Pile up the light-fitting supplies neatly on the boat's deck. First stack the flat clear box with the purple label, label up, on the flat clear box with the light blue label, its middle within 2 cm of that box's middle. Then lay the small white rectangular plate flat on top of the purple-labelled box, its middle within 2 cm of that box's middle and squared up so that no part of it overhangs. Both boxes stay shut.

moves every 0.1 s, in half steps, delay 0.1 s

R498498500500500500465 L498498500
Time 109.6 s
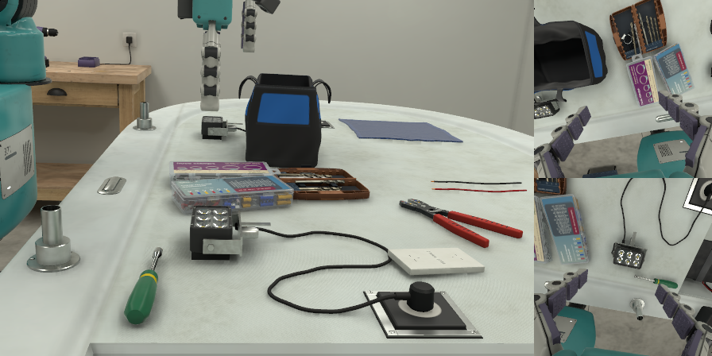C515 R482528453501600500508500400116e397408459 L491514558500600500508500400116e395410552

R508500498 L496502498
R524504497 L494508494
R552512492500498498500 L491520486
R583522488500496496500 L487534479500498500500
R609530483500494494500 L483550471
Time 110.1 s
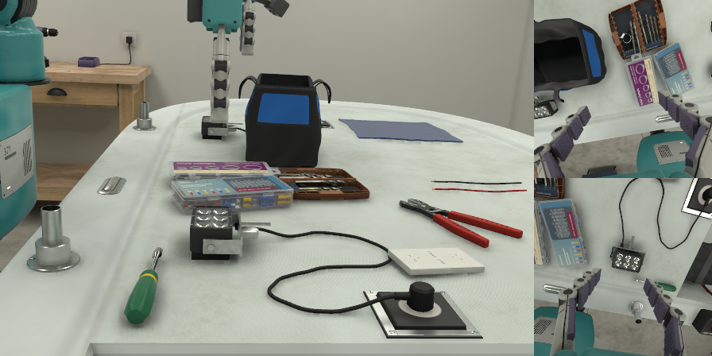C515 R487530453501600500508500400081e400409459 L491517557500600500508500400116e395410551

R627536479502492492500 L480562463500496500500
R635538480502490492500 L478572457500496500500
R639540478502490490500 L476576455500494500500
R639540478500490490500 L474578453
R639540478500490490500 L474580453500494500500
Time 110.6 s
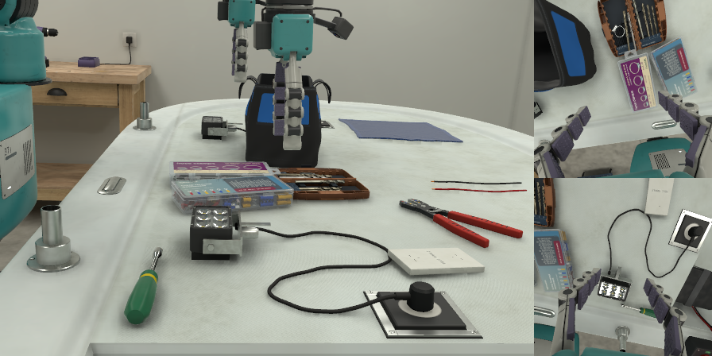C515 R513537449505600501514500401081e420418457 L487530549500600500511500401116e399411550

R639540480500488490500 L474582453
R639540480502488490500 L474582457498494500500
R639540480502490490500 L476584459
R639540478502490490500 L478586463498494500500
R637546480500490490500 L481588469
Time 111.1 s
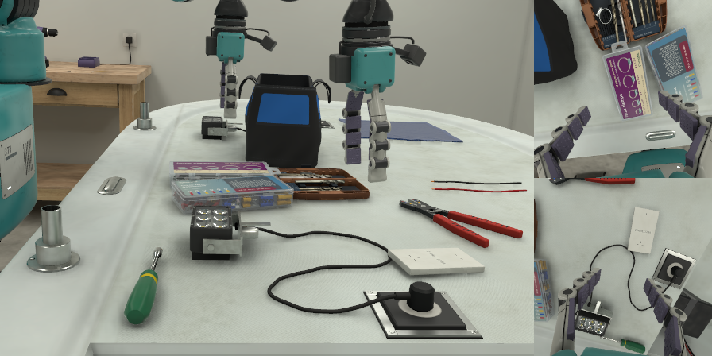C515 R541546445510599503521501402081e439435454 L483547540500600500514500401116e408416547

R631556480500492490500 L485588475500496502500
R613572485500494490500 L489582483
R587588488500496492500 L492572490
R556588492 L494556496500498500500
R528574497 L496540500
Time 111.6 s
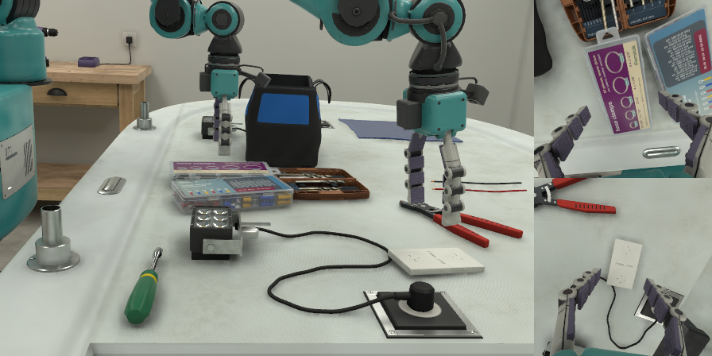C515 R564560441514599504526500403081e454459451 L481564536500600500516500401116e421424543

R510550500 L496524500
hold
hold
L498500502
hold
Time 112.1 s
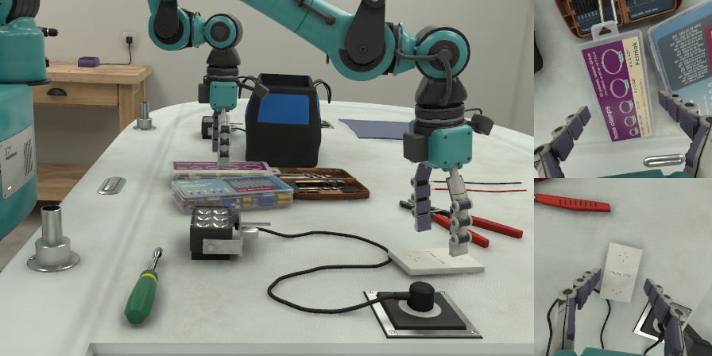C515 R566568441515599504526500404081e458469450 L480569536500600500517500401116e425428542

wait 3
L498496502
R496492502 L498494502
L496494502
hold
R498494502
hold
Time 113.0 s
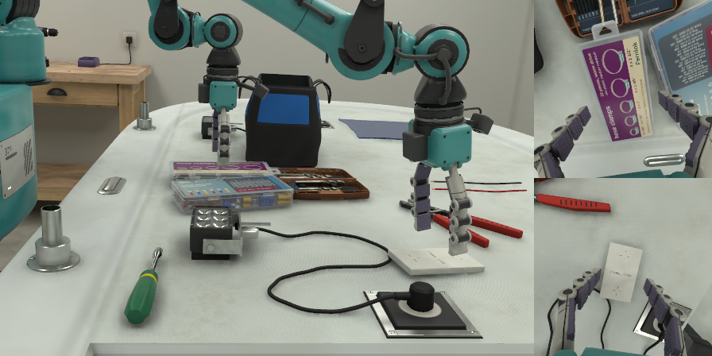C515 R566568441515599504526500404081e458468450 L480568536500600500517500401116e425428542

hold
hold
R496498502 L500502502
R494500504 L500508502
R490504504 L500518504
R490508504 L500526504498500500500
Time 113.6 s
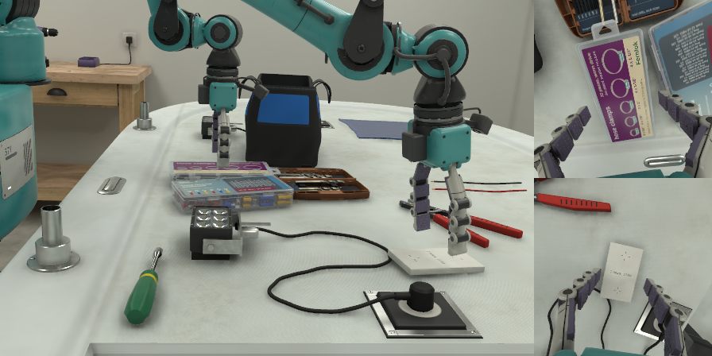C515 R566568441515599504526500404081e458468450 L480569536500600500517500401116e426428542

R490514504 L500530502
R492518504 L500532502
R494520504 L500526500
R496518502 L498520500
R498516502 L498516500
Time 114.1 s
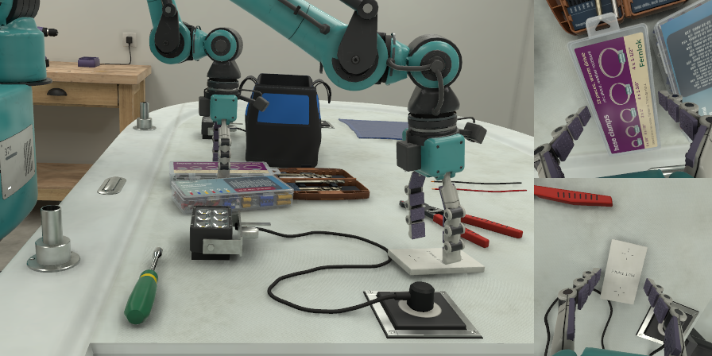C515 R565572441516599504526500403081e458469450 L481575536500600499517499401116e430433542

R498512500 L498512502
R498510500
R498508500 L498502502
R498506502
R498504502
